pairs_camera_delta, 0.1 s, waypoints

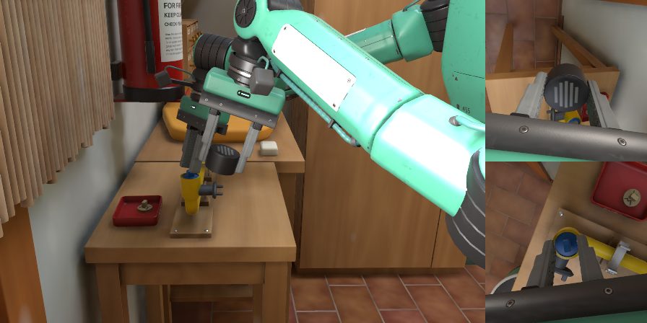R -99 5 852, -26 95 16, -56 -28 78, 26. L -29 -5 666, -31 88 36, -95 -31 -4, 45. Base. Camera 428, 1 -94 -33

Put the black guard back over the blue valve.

R: position x=+6 y=-28 z=+1 rotation rx=+0.2 ry=-0.1 rz=+0.1 | L: position x=-16 y=-8 z=+38 rotation rx=+0.5 ry=-2.1 rz=-4.8 grip=-10 | base forward=+0 left=+0 turn_left=+0.0
